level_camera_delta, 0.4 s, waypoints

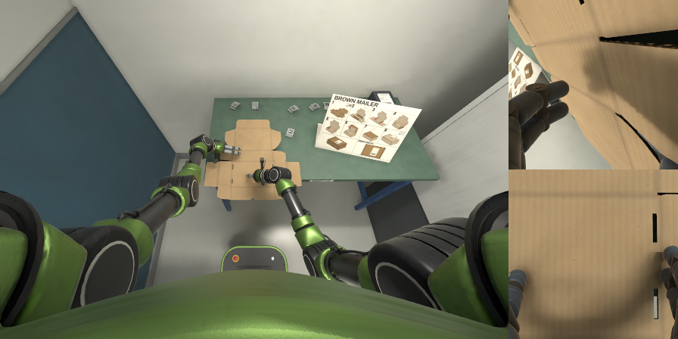R 38 889 442, 0 87 50, 99 -5 9, 126, tips 0 -75 145, 12 74 147, -12 73 147. L -105 878 583, 83 53 16, -53 68 50, 45, tips 0 31 146, 12 -31 147, -12 -31 147. Base. Head 0 62. Camera 912, 0 88 47, 100 0 0

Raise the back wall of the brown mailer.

R500513499500500499500t500500500i500500500m500501500 L499484490498506492504t500504500i500500500m500500500 B500500500
